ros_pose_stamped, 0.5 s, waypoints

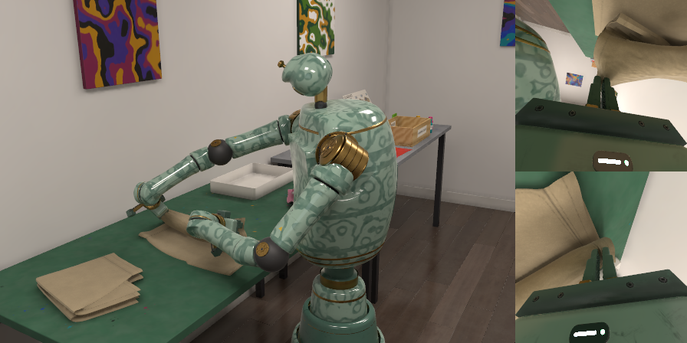R 604 -384 86, -8 -78 -62, 67 -50 55, 7. L 321 -101 122, -59 -74 -34, 79 -62 -1, 4. Base. Camera 443 1526 764, -11 -96 -27, -99 13 -3
right_pose: {position: {x: 0.6040, y: -0.3836, z: 0.0861}, orientation: {x: 0.846, y: 0.306, z: -0.187, w: 0.394}}
right_gripper: {position: 0.0071}
left_pose: {position: {x: 0.3211, y: -0.1006, z: 0.1218}, orientation: {x: 0.734, y: 0.359, z: -0.520, w: 0.248}}
left_gripper: {position: 0.0043}
base: {forward: 0.0000, left: 0.0000, turn_left: 0.000}

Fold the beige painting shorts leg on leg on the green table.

right_pose: {position: {x: 0.6164, y: -0.3651, z: 0.0661}, orientation: {x: 0.851, y: 0.320, z: -0.136, w: 0.392}}
right_gripper: {position: 0.0079}
left_pose: {position: {x: 0.3460, y: -0.0634, z: 0.0818}, orientation: {x: 0.758, y: 0.370, z: -0.484, w: 0.233}}
left_gripper: {position: 0.0000}
base: {forward: 0.0002, left: 0.0002, turn_left: 0.000}
